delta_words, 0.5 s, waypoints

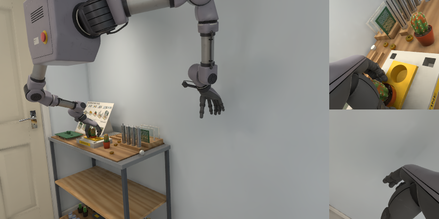R 203 173 995, 0 100 0, 65 0 76, 96, tips 15 -12 123, 26 105 124, 5 106 125, -16 106 122, -40 102 103. L -537 387 1476, -3 99 10, -94 0 -33, 54, tips 15 -13 124, 24 -82 125, 5 -82 125, -14 -80 122, -35 -81 109. Base. Camera 453, -1 14 99, 100 4 0

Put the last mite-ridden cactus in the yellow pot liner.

L up 38 away 1 open 1t500500500i500500500m500501500r500499500l500499500 B500500500
